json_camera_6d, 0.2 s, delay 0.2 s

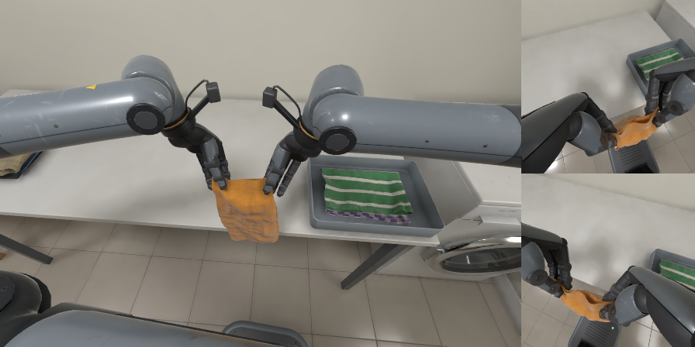R 17 25 476, -43 87 24, 6 -23 97, 0, tips 17 38 125, 24 52 125, 6 50 126, -13 47 121. L -80 15 481, 34 92 21, -6 24 -97, 0, tips 16 -36 124, 24 -51 125, 6 -50 125, -13 -47 121. Base. Head 9 52. Camera 1467, 0 -62 -78
{"right": {"position": [0.017, 0.025, 0.476], "rotation": [-0.899, -0.436, -0.047, 0.062, -0.233, 0.971], "gripper": 0.000, "thumb": [0.017, 0.038, 0.125], "index": [0.024, 0.052, 0.125], "middle": [0.006, 0.050, 0.126], "ring": [-0.013, 0.047, 0.121]}, "left": {"position": [-0.080, 0.015, 0.481], "rotation": [0.938, -0.319, -0.135, -0.058, 0.240, -0.969], "gripper": 0.000, "thumb": [0.016, -0.036, 0.124], "index": [0.024, -0.051, 0.125], "middle": [0.006, -0.050, 0.125], "ring": [-0.013, -0.047, 0.121]}, "base": [0.000, 0.000, 0.000], "head": [0.150, 0.900]}

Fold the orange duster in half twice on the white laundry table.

{"right": {"position": [0.017, 0.033, 0.487], "rotation": [-0.899, -0.436, -0.047, 0.062, -0.233, 0.971], "gripper": 0.000, "thumb": [0.018, 0.051, 0.121], "index": [0.023, 0.043, 0.122], "middle": [0.006, 0.044, 0.123], "ring": [-0.013, 0.047, 0.121]}, "left": {"position": [-0.081, 0.023, 0.492], "rotation": [0.938, -0.319, -0.135, -0.058, 0.240, -0.969], "gripper": 0.000, "thumb": [0.018, -0.049, 0.120], "index": [0.023, -0.042, 0.122], "middle": [0.006, -0.046, 0.123], "ring": [-0.012, -0.047, 0.121]}, "base": [0.000, 0.000, 0.000], "head": [0.150, 0.900]}
